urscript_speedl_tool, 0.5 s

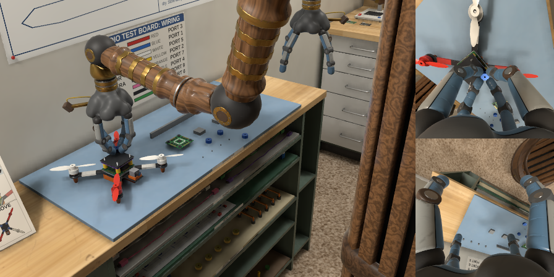R 324 537 1479, 0 100 0, -83 0 -55, 195, tips 0 -110 179, 109 0 179, 0 109 179, -109 0 179. L -286 642 1113, 0 100 0, -89 0 45, 17, tips 0 18 180, 19 0 179, 0 -18 180, -19 0 179. Base. Camera 1598, -2 49 87, 100 3 0

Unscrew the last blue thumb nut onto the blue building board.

speedl(in_tool([0.000, 0.000, 0.000, 0.00, 0.00, 0.00]), a=5) # right
rq_move(0) # right
set_thumb([0.000, 0.000, 0.000]) # right
set_index([0.000, 0.000, 0.000]) # right
set_middle([0.000, 0.000, 0.000]) # right
set_ring([0.000, 0.000, 0.000]) # right
speedl(in_tool([0.000, 0.000, 0.000, 0.00, 0.00, 0.00]), a=5) # left
rq_move(255) # left
set_thumb([0.000, -0.012, -0.010]) # left
set_index([-0.018, 0.000, -0.012]) # left
set_middle([0.000, 0.018, -0.014]) # left
set_ring([0.019, 0.000, -0.013]) # left
set_base([0.000, 0.000, 0.000])
